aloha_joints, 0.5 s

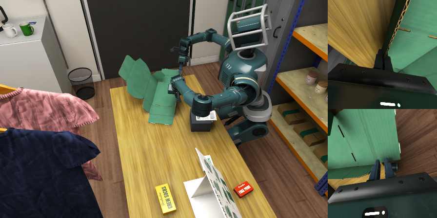R joints 72 56 -66 118 86 -88 61, 422 -188 838, 12 23 -97, -1 -97 -23, 13. L joints 114 48 -116 118 -68 53 -30, 404 105 849, 3 -42 -91, 100 2 2, 2. Torso joints 250. Base. Camera 274 1269 1884, 13 -70 -70, -99 -17 -2
[1.992, 0.841, -2.030, 2.052, -1.183, 0.925, -0.525, 0.02, 1.258, 0.985, -1.149, 2.063, 1.508, -1.528, 1.058, 0.12, 0.250, 0.000, 0.000, 0.000]

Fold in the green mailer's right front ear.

[1.984, 0.845, -2.028, 2.050, -1.177, 0.920, -0.540, 0.00, 1.285, 0.927, -1.198, 2.201, 1.500, -1.561, 1.252, 0.12, 0.249, 0.000, 0.000, 0.000]
